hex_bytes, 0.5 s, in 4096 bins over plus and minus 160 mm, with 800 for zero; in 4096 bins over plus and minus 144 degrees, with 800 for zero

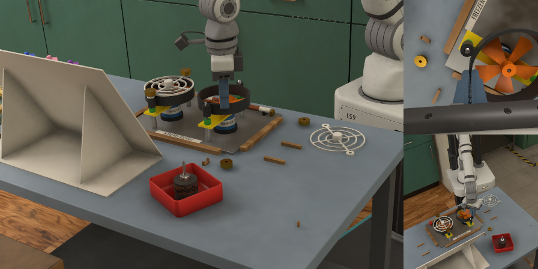R 10 595 1361, -1 100 -1, 1 1 100, 2. Base. Camera 699, -3 44 90, 100 7 0

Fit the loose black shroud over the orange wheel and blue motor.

7FE80186E800800800DFF800800800
